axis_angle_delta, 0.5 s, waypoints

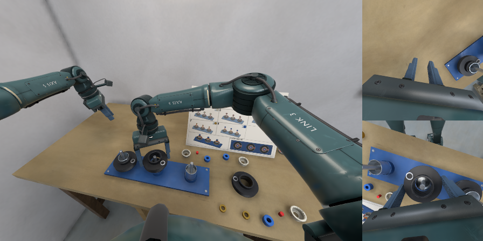R 400 41 94, -28 -4 -96, -17 98 0, 91. L 644 252 146, 9 -26 -96, -94 -33 0, 28. Base. Camera 115 -14 491, 78 -12 -61, -16 -99 0

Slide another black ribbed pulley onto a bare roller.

right position: 0.0 0.0 -1.5; rotation: -0.02 0.04 1.00 0.5; gripper: 8.1
base: 0.0 0.0 0.0
